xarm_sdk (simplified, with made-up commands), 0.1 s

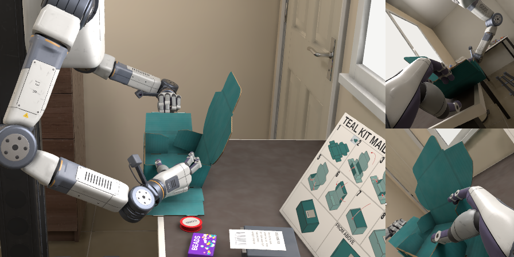R 327 -131 76, 1 100 -8, 97 1 24, 79, tips 24 5 127, 24 98 126, 8 100 126, -10 41 60, -21 41 54. L 313 253 60, 0 -79 -61, 0 61 -79, 45, tips 15 -17 124, 24 -76 125, 6 -77 125, -10 -41 66, -22 -39 60. Base. Camera 239 -1583 720, 9 93 -35, 100 -8 3
right.set_servo_cartesian([326.7, -130.9, 76.4, 108.8, -75.5, 161.0])
right.set_gripper_position(701)
right.move_thumb(24.1, 4.9, 126.9)
right.move_index(23.9, 97.7, 126.3)
right.move_middle(8.4, 100.4, 125.7)
right.move_ring(-9.5, 41.2, 59.7)
right.move_little(-20.9, 40.6, 54.3)
left.set_servo_cartesian([313.3, 253.1, 59.9, -127.5, 0.2, 180.0])
left.set_gripper_position(399)
left.move_thumb(15.2, -16.8, 123.9)
left.move_index(23.7, -76.5, 125.4)
left.move_middle(6.5, -77.1, 124.9)
left.move_ring(-9.8, -40.6, 65.9)
left.move_little(-21.5, -38.8, 59.9)
base.move(0.0, 0.0, 0.0)

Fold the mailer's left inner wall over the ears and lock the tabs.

right.set_servo_cartesian([326.6, -131.1, 71.4, 109.6, -75.6, 160.3])
right.set_gripper_position(737)
right.move_thumb(15.0, -0.3, 125.8)
right.move_index(24.0, 98.0, 126.2)
right.move_middle(6.2, 99.1, 125.9)
right.move_ring(-9.7, 40.9, 59.9)
right.move_little(-20.5, 40.6, 54.1)
left.set_servo_cartesian([312.7, 231.8, 76.2, -127.9, 0.1, 180.0])
left.set_gripper_position(397)
left.move_thumb(15.3, -17.4, 123.9)
left.move_index(23.7, -75.9, 125.4)
left.move_middle(6.3, -76.8, 125.1)
left.move_ring(-9.9, -40.6, 65.5)
left.move_little(-21.3, -38.8, 60.0)
base.move(0.0, -0.1, 0.0)
